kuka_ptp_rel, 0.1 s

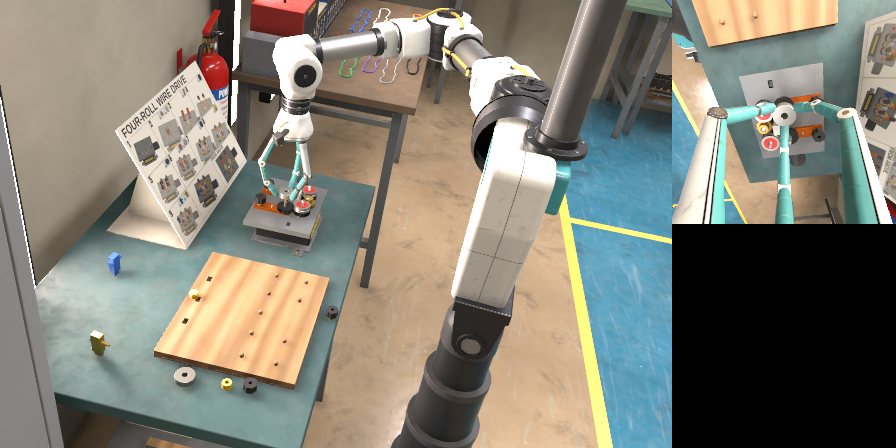R joints 92 68 -100 106 -92 82 -109, 456 -308 128, 0 1 -100, 84 -55 0, 31, tips 0 -21 199, 19 11 199, -19 12 200. Torso joints 435. Camera 86 879 918, 17 -80 -57, -95 -29 12

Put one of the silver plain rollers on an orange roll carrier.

GRIP(16.1)
SET_thumb({thumb_x 0.0, thumb_y -0.6, thumb_z 1.4})
SET_middle({middle_x -0.2, middle_y -1.1, middle_z -0.3})
